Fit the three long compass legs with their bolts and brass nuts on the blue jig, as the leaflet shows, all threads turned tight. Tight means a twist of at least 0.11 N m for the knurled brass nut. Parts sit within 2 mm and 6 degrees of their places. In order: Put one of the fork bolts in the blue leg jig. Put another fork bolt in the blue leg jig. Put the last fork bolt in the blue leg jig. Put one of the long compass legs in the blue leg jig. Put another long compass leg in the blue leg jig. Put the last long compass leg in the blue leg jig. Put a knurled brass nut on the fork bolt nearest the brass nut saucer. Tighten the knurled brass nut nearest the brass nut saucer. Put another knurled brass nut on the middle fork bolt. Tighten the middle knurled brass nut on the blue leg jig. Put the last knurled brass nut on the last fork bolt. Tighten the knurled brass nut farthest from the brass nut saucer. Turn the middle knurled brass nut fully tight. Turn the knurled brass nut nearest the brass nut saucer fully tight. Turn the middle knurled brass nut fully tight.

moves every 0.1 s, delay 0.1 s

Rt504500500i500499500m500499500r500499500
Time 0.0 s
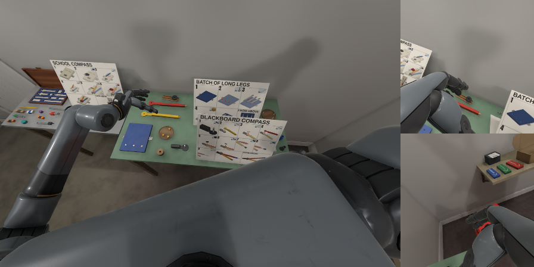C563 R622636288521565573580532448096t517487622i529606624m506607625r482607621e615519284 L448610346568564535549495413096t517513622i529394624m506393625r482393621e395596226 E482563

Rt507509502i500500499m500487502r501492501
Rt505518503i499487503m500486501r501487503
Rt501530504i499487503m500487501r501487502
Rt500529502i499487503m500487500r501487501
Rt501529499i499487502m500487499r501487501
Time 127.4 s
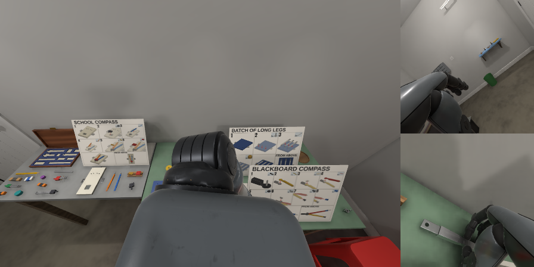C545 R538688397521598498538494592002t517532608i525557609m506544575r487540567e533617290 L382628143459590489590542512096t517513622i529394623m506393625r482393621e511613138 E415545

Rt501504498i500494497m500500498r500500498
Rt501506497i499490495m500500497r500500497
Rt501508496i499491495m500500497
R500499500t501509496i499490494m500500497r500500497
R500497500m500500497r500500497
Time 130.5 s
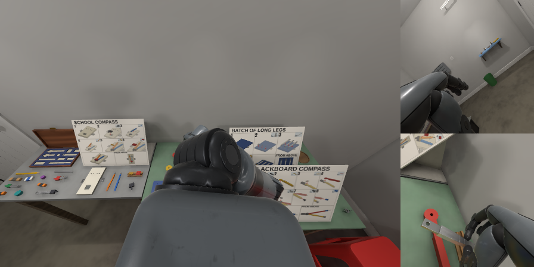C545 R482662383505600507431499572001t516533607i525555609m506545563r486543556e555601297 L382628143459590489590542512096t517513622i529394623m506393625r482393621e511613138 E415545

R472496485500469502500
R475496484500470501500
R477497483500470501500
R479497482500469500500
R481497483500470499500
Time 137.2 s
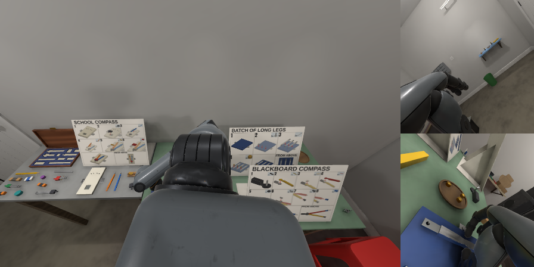C545 R468685312508598481597488478011t517526607i525564609m506544567r487542559e509593344 L382628143459590489590542512096t517513622i529394623m506393625r482393621e511613138 E415545

R500498500m500500505r500499505
R500492500m500500504
R500486500t500501500m500500502r500499502
R499482500501502500500
R495479502503506502500
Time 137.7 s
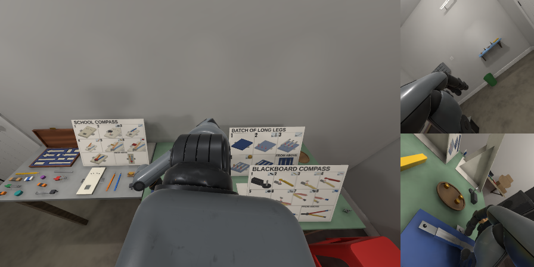C545 R468681312508598481597488478012t518526608i526565609m506544574r487540566e510590345 L382628143459590489590542512096t517513622i529394623m506393625r482393621e511613138 E415545

R490478504506512504500
R486478506508518506500
R484480507509521507500
R482482510509523508500e515488503
R482481512507523508500e516488502
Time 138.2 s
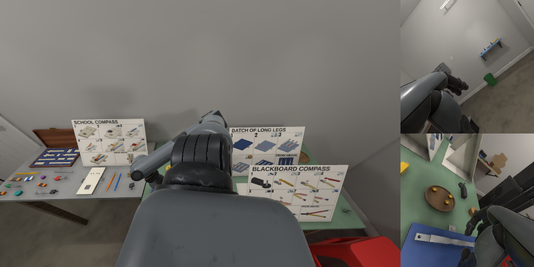C545 R460669315494600494586502450011t518527608i526565609m506544574r487540566e516582349 L382628143459590489590542512096t517513622i529394623m506393625r482393621e511613138 E415545

R482478513506524508500e516488501
R481476515505524508500
R481473517503524508500
R481470518502524507500
R481470520500525507500
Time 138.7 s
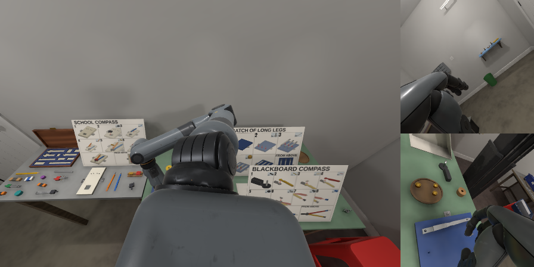C545 R451658323482598508558518420011t518527608i526565609m506544574r487540566e523577349 L382628143459590489590542512096t517513622i529394623m506393625r482393621e511613138 E415545

R480469521499525507500
R480469522499525507500
R480470522498525507500
R480470522497525507500
R481470522496524507500
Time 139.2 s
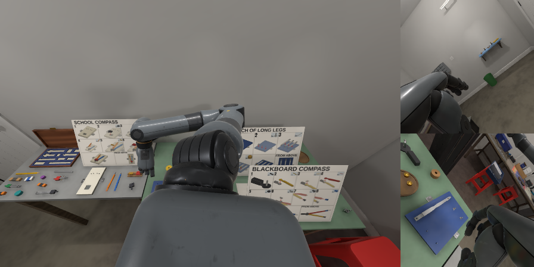C545 R438639336475595518508520402011t518527608i526565609m506544574r487540566e532576346 L382628143459590489590542512096t517513622i529394623m506393625r482393621e511613138 E415545

R481470522495524507500
R482471521495524507500
R482471521495524507500
R483470521495525507500
R483469521495525507500
